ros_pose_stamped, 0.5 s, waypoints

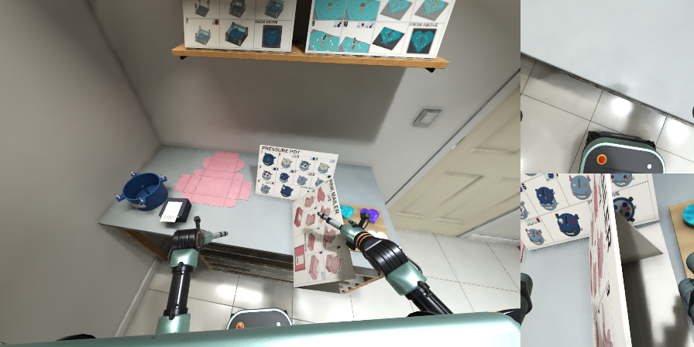R 433 -319 1046, 77 7 -63, -19 -92 -34, 117, tips 0 -68 148, 12 68 149, -12 65 150. L 440 206 928, 41 -1 -91, 13 -99 7, 126, tips 0 75 145, 12 -74 147, -12 -74 147. Base. Head -3 48. Camera 130 -5 1676, 67 -3 -74, -5 -100 0
right_pose: {position: {x: 0.4331, y: -0.3195, z: 1.0459}, orientation: {x: -0.888, y: 0.164, z: -0.413, w: 0.118}}
right_gripper: {position: 0.1169}
right_thumb: {thumb_x: 0.0000, thumb_y: -0.0678, thumb_z: 0.1482}
right_index: {index_x: 0.0115, index_y: 0.0678, index_z: 0.1489}
right_middle: {middle_x: -0.0115, middle_y: 0.0646, middle_z: 0.1501}
left_pose: {position: {x: 0.4397, y: 0.2059, z: 0.9282}, orientation: {x: 0.975, y: 0.071, z: 0.209, w: 0.019}}
left_gripper: {position: 0.1261}
left_thumb: {thumb_x: 0.0000, thumb_y: 0.0751, thumb_z: 0.1454}
left_index: {index_x: 0.0115, index_y: -0.0741, index_z: 0.1465}
left_middle: {middle_x: -0.0115, middle_y: -0.0741, middle_z: 0.1465}
base: {forward: 0.0000, left: 0.0000, turn_left: 0.000}
head: {pan: -0.051, tilt: 0.839}

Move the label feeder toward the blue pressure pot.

right_pose: {position: {x: 0.4437, y: -0.3209, z: 1.0760}, orientation: {x: -0.888, y: 0.164, z: -0.413, w: 0.118}}
right_gripper: {position: 0.1261}
right_thumb: {thumb_x: 0.0000, thumb_y: -0.0760, thumb_z: 0.1453}
right_index: {index_x: 0.0115, index_y: 0.0738, index_z: 0.1470}
right_middle: {middle_x: -0.0115, middle_y: 0.0743, middle_z: 0.1465}
left_pose: {position: {x: 0.4396, y: 0.2058, z: 0.9283}, orientation: {x: 0.975, y: 0.071, z: 0.209, w: 0.019}}
base: {forward: 0.0000, left: 0.0001, turn_left: 0.000}
